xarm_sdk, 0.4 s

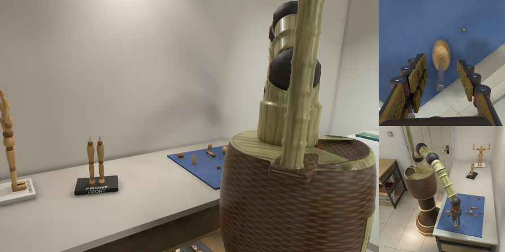R 286 -682 909, 0 1 -100, 40 -92 -1, 49. Base. Camera -144 776 1341, 52 -82 -24, -84 -54 3
arm.set_servo_cartesian([285.8, -681.6, 909.4, -179.6, -0.4, 23.5])
arm.set_gripper_position(313)
base.move(0.0, 0.0, 0.0)

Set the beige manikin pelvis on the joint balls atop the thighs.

arm.set_servo_cartesian([286.0, -680.9, 858.5, -180.0, -0.1, 23.5])
arm.set_gripper_position(56)
base.move(-0.1, -0.2, 0.0)
